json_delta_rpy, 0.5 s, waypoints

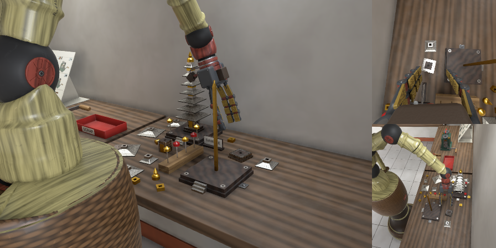R 621 -63 133, 2 -34 -94, -100 -8 0, 70. Base. Camera -257 -604 514, 73 59 -35, 61 -79 -5

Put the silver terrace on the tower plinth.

{"arm": {"position": {"x": 27.3, "y": -24.3, "z": -71.7}, "rotation": {"roll": -4.1, "pitch": -0.7, "yaw": -15.0}}, "base": {"forward": 0.5, "left": 0.4, "turn_left": 0.0}}
